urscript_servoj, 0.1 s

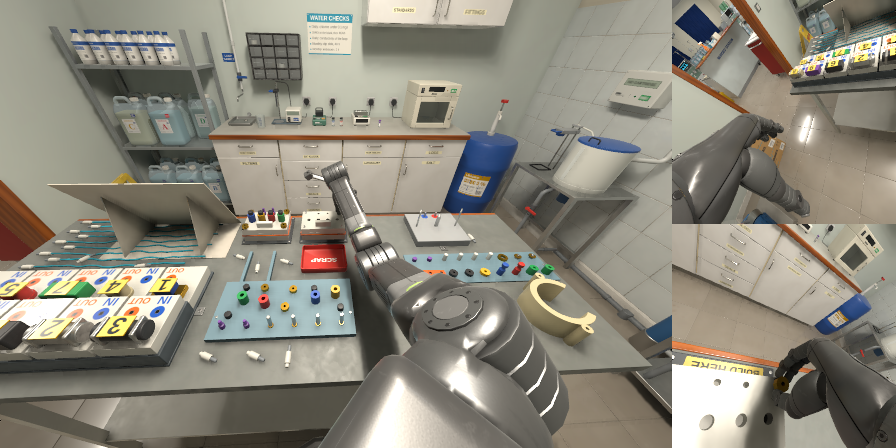R joints 44 33 12 64 -8 -86 39, 523 -620 74, 0 1 -100, 36 -93 -1, 15, tips 15 31 124, 23 61 124, 6 62 124, -9 40 59, -21 40 54. L joints 74 103 -23 100 103 -102 5, 259 523 423, 0 0 -100, -100 0 0, 96, tips 15 12 123, 21 -106 124, 4 -106 125, -13 -107 122, -28 -104 102. Torso joints 321. Base. Head -48 38. Camera 58 -64 575, 52 -59 -62, -74 -67 2
servoj([0.7727, 0.5701, 0.2088, 1.1182, -0.1472, -1.4980, 0.6820]) # right
rq_move(215) # right
set_thumb([0.015, 0.031, 0.124]) # right
set_index([0.023, 0.061, 0.124]) # right
set_middle([0.006, 0.062, 0.124]) # right
set_ring([-0.009, 0.040, 0.059]) # right
set_little([-0.021, 0.040, 0.054]) # right
servoj([1.2997, 1.7898, -0.3973, 1.7483, 1.7920, -1.7821, 0.0930]) # left
rq_move(0) # left
set_thumb([0.015, 0.012, 0.123]) # left
set_index([0.021, -0.106, 0.124]) # left
set_middle([0.004, -0.106, 0.125]) # left
set_ring([-0.013, -0.107, 0.122]) # left
set_little([-0.028, -0.104, 0.102]) # left
set_torso([0.321])
set_base([0.000, 0.000, 0.0000])
set_head([-0.8407, 0.6554])

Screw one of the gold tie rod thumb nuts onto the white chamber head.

servoj([0.9456, 0.5093, 0.1566, 0.8805, -0.4182, -1.6131, 1.0916]) # right
rq_move(253) # right
set_thumb([0.017, 0.045, 0.120]) # right
set_index([0.022, 0.057, 0.123]) # right
set_middle([0.006, 0.058, 0.123]) # right
set_ring([-0.010, 0.041, 0.057]) # right
set_little([-0.021, 0.040, 0.052]) # right
servoj([1.2992, 1.7889, -0.3965, 1.7483, 1.7919, -1.7826, 0.0939]) # left
set_base([0.000, 0.000, -0.0004])
